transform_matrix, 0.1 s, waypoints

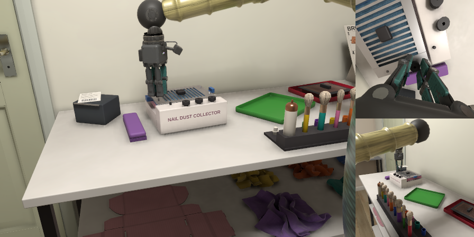R 798 103 119, 0 -1 -100, -66 75 0, 22. Base. Camera -53 512 387, 81 -46 -37, -50 -86 -4
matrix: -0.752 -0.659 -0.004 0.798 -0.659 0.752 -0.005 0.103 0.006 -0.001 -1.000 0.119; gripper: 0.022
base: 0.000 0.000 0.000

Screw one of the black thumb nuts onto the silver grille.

matrix: -0.757 -0.654 -0.003 0.798 -0.654 0.757 -0.005 0.103 0.006 -0.002 -1.000 0.117; gripper: 0.019
base: 0.000 0.000 -0.001
